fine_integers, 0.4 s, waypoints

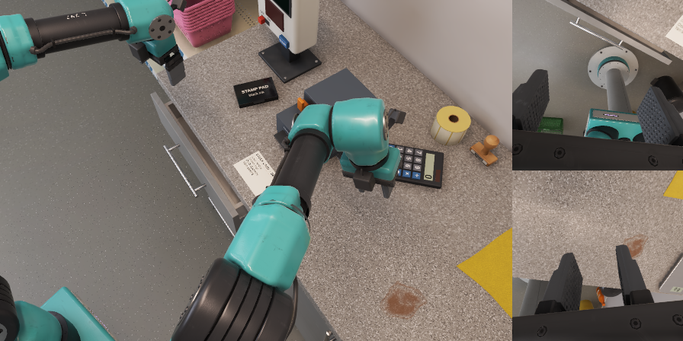R 703 -230 202, 15 -23 -96, 26 -93 26, 38. L 622 286 251, 0 0 -100, 0 -100 0, 94. Camera 254 -388 1001, 35 38 -86, 67 -74 -6
70277,-23025,20206,28555,4137,1634,3841,62230,28590,25139,31399,-14,23,9400

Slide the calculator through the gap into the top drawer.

82930,-25487,13326,25195,7526,3064,3841,62231,28591,25135,31394,-15,13,9400
